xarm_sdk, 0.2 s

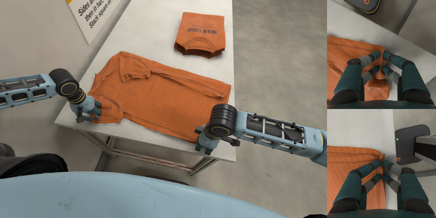R 319 -105 817, 1 1 -100, -98 17 0, 2, tips 19 -9 131, 19 9 131, -19 9 132, -19 -8 132. L 351 377 816, 0 0 -100, -42 91 0, 3, tips 19 10 131, 19 -9 131, -19 -12 131, -19 10 131. Base. Head 12 60. Camera 117 14 1400, 49 10 -87, 20 -98 0
right.set_servo_cartesian([318.7, -105.1, 817.0, -179.7, 0.4, -100.1])
right.set_gripper_position(15)
right.move_thumb(18.7, -9.4, 131.2)
right.move_index(18.6, 8.8, 131.3)
right.move_middle(-18.6, 9.4, 131.9)
right.move_ring(-18.6, -8.2, 132.1)
left.set_servo_cartesian([350.5, 376.6, 815.8, -179.8, 0.1, -155.3])
left.set_gripper_position(26)
left.move_thumb(18.6, 10.2, 130.9)
left.move_index(18.6, -9.4, 130.6)
left.move_middle(-18.6, -11.9, 130.6)
left.move_ring(-18.6, 9.5, 131.0)
base.move(0.0, 0.0, 0.0)
head.move(11.6, 60.2)

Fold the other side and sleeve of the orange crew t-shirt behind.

right.set_servo_cartesian([317.2, -105.3, 814.3, -180.0, 0.1, -100.0])
right.set_gripper_position(1)
right.move_thumb(18.7, -3.9, 131.2)
right.move_index(18.6, 3.3, 131.3)
right.move_middle(-18.6, 2.4, 130.9)
right.move_ring(-18.6, -7.5, 130.9)
left.set_servo_cartesian([350.1, 377.7, 813.8, -180.0, -0.1, -155.3])
left.set_gripper_position(0)
left.move_thumb(18.6, 5.8, 130.9)
left.move_index(18.6, -6.5, 130.7)
left.move_middle(-18.6, -9.0, 130.6)
left.move_ring(-18.6, 4.6, 131.0)
base.move(-0.1, 0.0, 0.0)
head.move(11.5, 60.2)
